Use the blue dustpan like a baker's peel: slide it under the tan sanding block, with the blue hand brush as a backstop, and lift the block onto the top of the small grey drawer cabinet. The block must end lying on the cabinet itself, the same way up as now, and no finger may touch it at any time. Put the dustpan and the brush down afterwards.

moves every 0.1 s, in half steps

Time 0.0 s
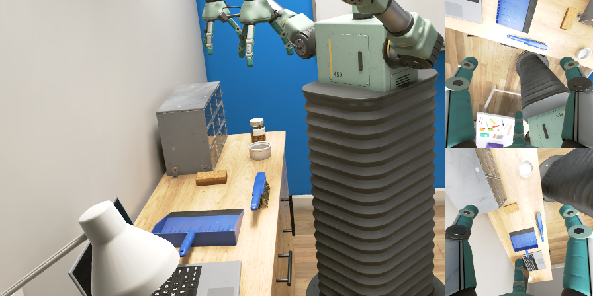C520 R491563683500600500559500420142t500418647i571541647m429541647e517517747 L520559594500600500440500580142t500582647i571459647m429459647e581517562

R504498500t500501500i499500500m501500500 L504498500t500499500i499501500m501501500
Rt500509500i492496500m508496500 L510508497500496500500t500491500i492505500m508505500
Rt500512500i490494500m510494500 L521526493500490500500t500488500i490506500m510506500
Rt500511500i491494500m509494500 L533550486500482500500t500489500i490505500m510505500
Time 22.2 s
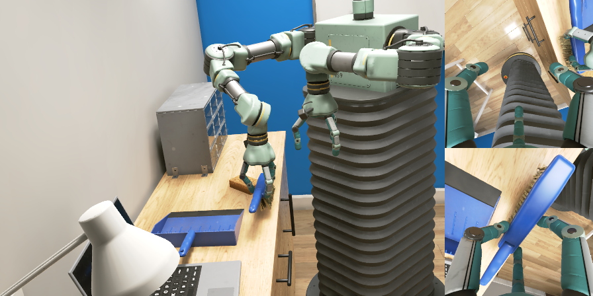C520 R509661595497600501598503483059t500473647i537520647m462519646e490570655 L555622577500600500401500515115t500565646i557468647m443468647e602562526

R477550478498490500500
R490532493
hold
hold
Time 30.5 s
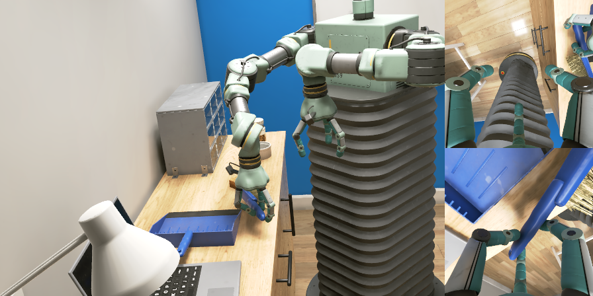C520 R504663567499600499598501521044t500494637i533526647m466525646e505578634 L554621566508600502401508487097t500558647i548472647m452472647e606562525

R522396530497472510500 L485494451503450486500t500495500i492505500m508504500
R525408536495466514500 L483496455503450488500t500498500i499500500m501500500
R531422540495460514500 L481498461503450488500t500495500i495503500m505503500
R533440542493456516500 L478500466505450488500t500501500i504498500m496498500
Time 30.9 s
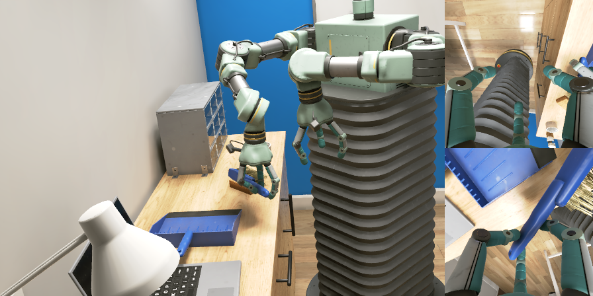C520 R507648571493600495592509537044t500494637i533526647m466525646e500565640 L551621558514599507409515461089t500554647i545474647m455474647e607562524

R533454544493454514500 L474502472507450488500t500501500
R531468542491454513500 L470504476507450488500
R529476540491454513500 L467504482507452488500
R527482540489454513500 L461504487509452489500
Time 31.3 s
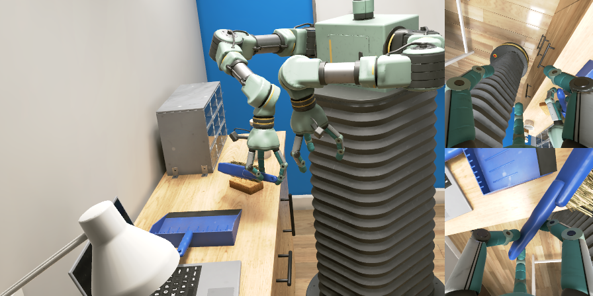C520 R512643577487598487579518558044t500494637i533526647m466525647e497557646 L547622554517597515425523438094t500555647i548473647m452472647e604564525

R529486540489454513500 L456506493509452491500
R527490540489454513500e484478531 L452508499511450493500
R527492538489454511500e484482531 L448508504511450493500
R525494536487454509500e484488531 L441508510511450493500
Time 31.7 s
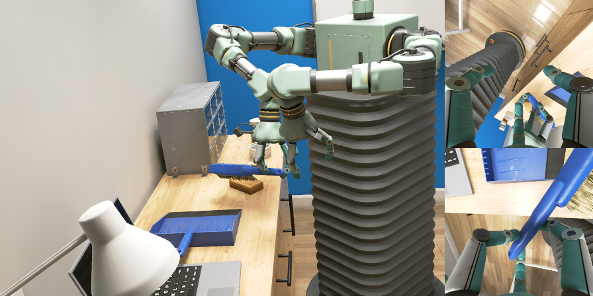C520 R516641582485596477561527575044t500494637i533527647m466525647e494553652 L539623553517595525445530422095t500555647i548473647m452472647e599568527

R526494534487456509500e479494537 L435508515511450493500
R524496534485456509500e479502537 L426508519510450495500
R522498534485454507500e475504544 L420506524512450497500
R522498532483454507500e477508542 L414506528512450497500
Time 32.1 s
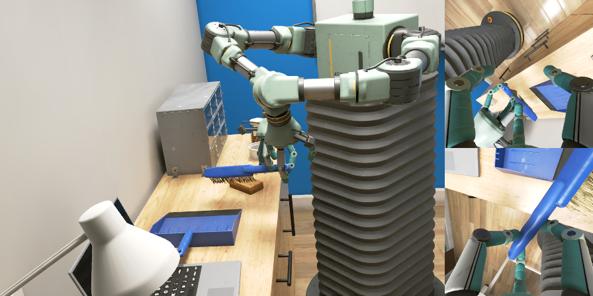C520 R520641587488593466539536584044t500494637i533527647m466525647e491553658 L528625556512593535469537412095t500555647i548473647m452472647e591572531

R522500532484454505500e474510548 L408504531514450497500
R522500532482454505500e476510548 L403504535514450499500
R520502530482454503500e476516550 L401506539512452501500
R520500530482454503500e474518556 L399506545512454501500
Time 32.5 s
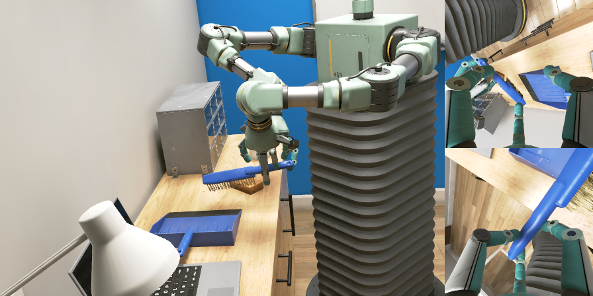C520 R523641591497589454517545588044t500494637i533527647m466524647e487555666 L512626561503590544494544410095t500555647i548473647m452472647e581577537

R518502527484454501500e476520554 L400506549512456501500
R516502525484458501500e480516549 L406508555512458501500
R516502523486462499500e483512545 L415512562510464503500
R515502519486466499500e487508537 L435514562506472502500
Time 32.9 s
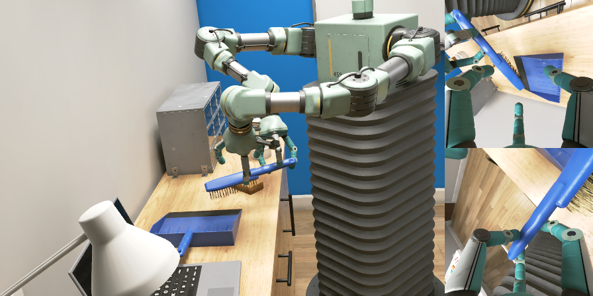C520 R526642595509584447496553585044t500494637i532528647m466524647e484558674 L496627570492587549515550415095t500555647i548473647m452472647e572580546

R513500515488472499500e492506527 L458516557504482502500
R507500511492482501500e495502518 L479510541
Re497500508 L492504524502494502500
R504496502
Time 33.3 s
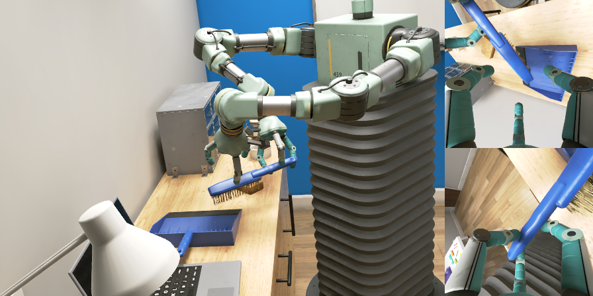C520 R527643596516582445487558581044t500494637i532528647m466524647e483559678 L490630577488586550521551417095t500555647i548473647m452472647e568583550

hold
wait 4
R504496500
L506498502
hold
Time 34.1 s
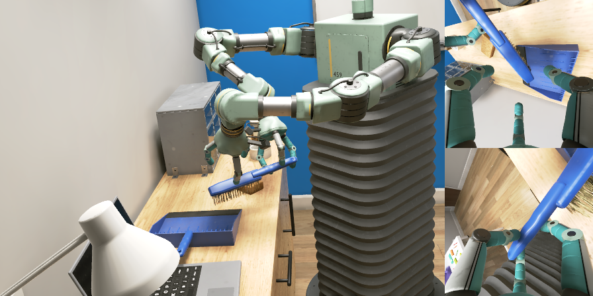C520 R527642596517581444486558581044t500494637i532528647m466524647e483559678 L490630577487586550522552417095t500555647i548473647m452472647e569584549

hold
hold
L503508508502500498500
L501522514506500494500
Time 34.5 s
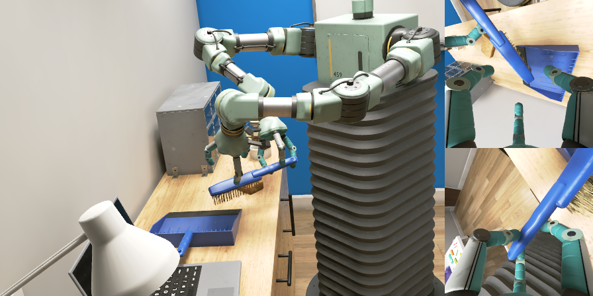C520 R528642596517582444486558581044t500494637i532528647m466524647e483559678 L490631578487585551522552418095t500555647i548473647m452472647e569584549

L499536520511500491500
R502498500 L496542524513498491500
L496546530513498491500
L498548534511498491500
